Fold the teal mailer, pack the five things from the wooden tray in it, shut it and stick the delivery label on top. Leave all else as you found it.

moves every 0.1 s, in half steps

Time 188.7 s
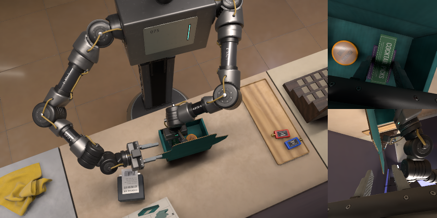C566 R499786324594517529471501596044e390757352 L520847349507597476404500471049e566746368

hold
L500500500
L500476500
L500432500
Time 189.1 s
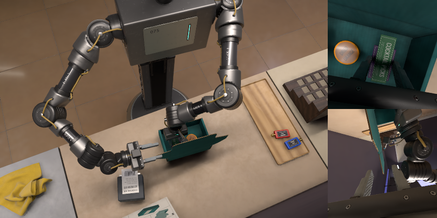C566 R499786324594517529471501596044e390757352 L520843349507597476404500471049e566745367

L508404502
L522404511
L554428522500500500503e550426487
L595462538e583438495
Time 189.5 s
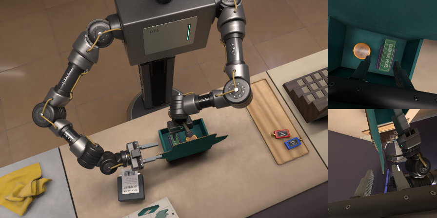C566 R499786324594517529471501596044e390757352 L526826352507597475404500471052e572732364

L627488551502500501500e610464509
L637498559e625484522
L639498559e630488532
L637498559
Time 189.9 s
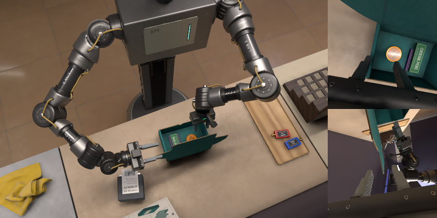C566 R500786324594517529471501596044e390757352 L553826364506597476404499471052e596726368

L633498558501500498504
L632498555
L634500541502486501500
L636500513502460501500e613482583
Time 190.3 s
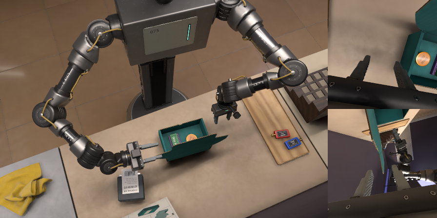C566 R499786324594517529471501596044e390757352 L580825373508597477406499465056e624726383

L634502489500440500500e589480574
L634502476500432500500e570478568
L631502478500432500500
L634500477500430500500
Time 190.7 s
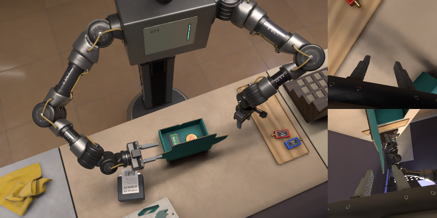C566 R499786324594517529471501596044e390757352 L606826369517597483432499427056e639721397

L635502481500430500500
L635502481500432500500
L633502480501432498500e522496531
L631500480501432498500e511496518
